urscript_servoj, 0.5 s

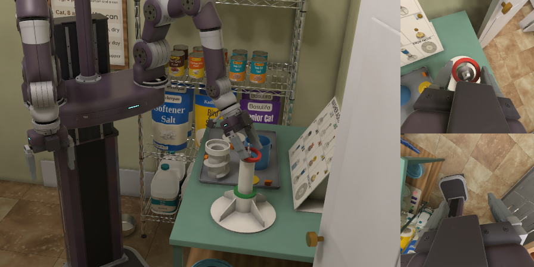R joints 16 9 24 126 0 21 -16, 321 -261 273, 0 0 -100, 0 -100 0, 94. L joints 17 17 40 109 -1 -26 0, 478 313 245, 60 18 -78, 28 -96 0, 67. Torso joints 843. Base. Camera 1468 -553 968, -74 50 -46, 55 84 3
servoj([0.2741, 0.1611, 0.4140, 2.2041, 0.0023, 0.3629, -0.2763]) # right
rq_move(0) # right
servoj([0.2918, 0.2959, 0.7041, 1.9107, -0.0088, -0.4500, 0.0045]) # left
rq_move(75) # left
set_torso([0.843])
set_base([0.000, 0.000, 0.0000])

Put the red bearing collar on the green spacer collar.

servoj([0.2737, 0.1604, 0.4139, 2.2048, 0.0011, 0.3634, -0.2748]) # right
servoj([0.2919, 0.3265, 0.7603, 1.9087, -0.0070, -0.5653, 0.0028]) # left
rq_move(101) # left
set_base([0.000, 0.000, -0.0005])
